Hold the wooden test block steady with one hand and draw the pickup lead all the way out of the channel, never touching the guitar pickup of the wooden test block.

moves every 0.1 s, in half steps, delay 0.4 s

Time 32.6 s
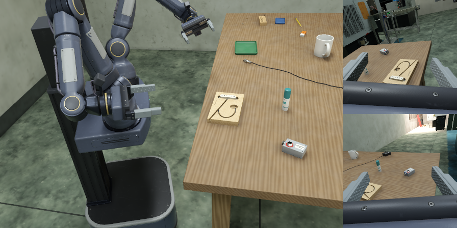C536 R479621436598507519519503402110e411568484 L518633573520507402407533484110e448577626

hold
R498500499 B500500496
B502500485
L498498499 B504500469
R500498500 B506500454
B507500442
B508499434
L499500502 B508499427
B508499424
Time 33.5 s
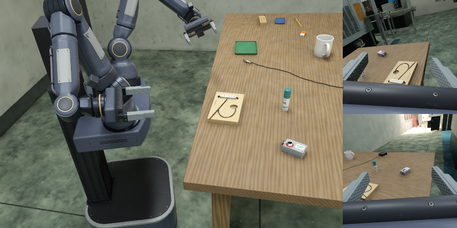C536 R475622434599507515515503401110e410568484 L520633569515507401406533488110e452577625

B508500425
B508500431
R499500502 B508500438
B506499451
B504500463
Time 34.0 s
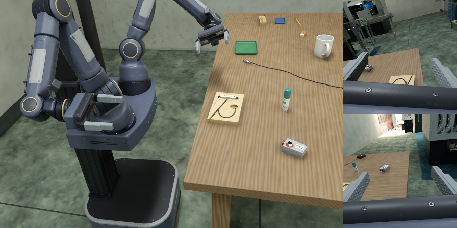C536 R452621421599507491491503400110e400568487 L528633542491507401406533510110e475577613

B502500478
hold
hold
hold
hold
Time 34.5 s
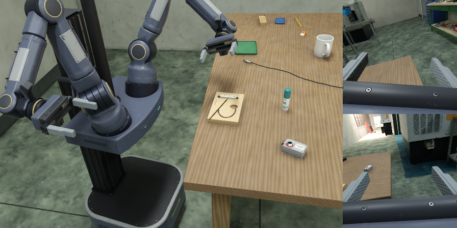C536 R430622416595507470470503405110e393568490 L529633518471507405410533530110e492577599

R520508511499496504460 L503504500503500500460
R544518522498492509460 L506510499507498501460
R566528535498486512460 L511516499509498502460
R583536544497482516460 L513518497512498502460
R592540548498480519460 L517524495515496504460
R594540552498480519460 L518526497517496504460
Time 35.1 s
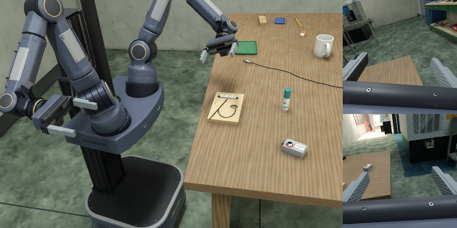C536 R432623417595509472471502404109e393568491 L529634517470508405411532531109e493577598

R593542557498480519460 L520530498519496502463
R592542558496480517460 L521532496520496503500
R589540561496480517467 L522532495520494503500
R591540566497478520500 L522532495520496503500
R587540567497478520500 L522530495520496503500
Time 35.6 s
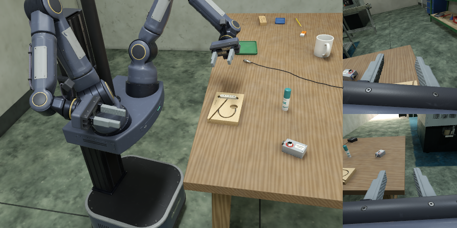C536 R455633429596523487488498401040e391569495 L534640516473520406409526532047e495578596

R584540571498480519500 L522532495520496503500
R582538574498480519500 L521532496520494503500
R578536576498480519500 L521532496520494503500
R575536579498480519500 L521532496519496502500
R576536581496480517500 L521532496519496502500
